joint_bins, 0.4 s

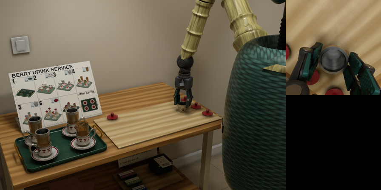R joints 158 39 -45 123 -33 -15 -94, 376 -653 64, 1 0 -100, 94 -35 0, 56. Torso joints 635. Base. Camera 269 997 809, 18 -90 -39, -98 -19 0

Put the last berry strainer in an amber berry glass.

132 125 127 130 129 125 128 113 128 128 128 128
